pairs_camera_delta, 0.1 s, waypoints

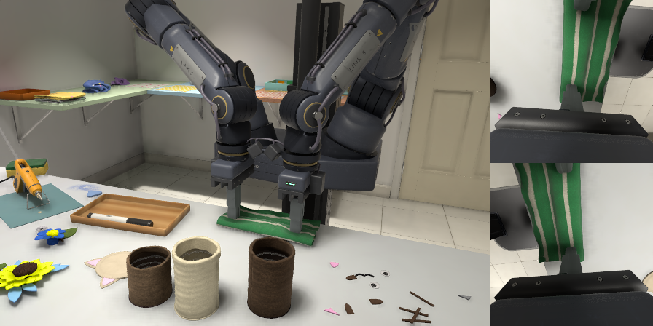R -23 102 756, -1 95 32, -40 29 -87, 0. L 100 121 703, -1 95 32, 40 -29 87, 0. Base. Camera 1105, 1 -95 -32

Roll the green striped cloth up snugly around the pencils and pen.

R: position x=-2 y=+8 z=-1 rotation rx=+0.2 ry=-0.2 rz=+0.0 | L: position x=-1 y=+7 z=+0 rotation rx=+0.1 ry=+0.0 rz=-0.2 | base forward=+0 left=+0 turn_left=+0.0
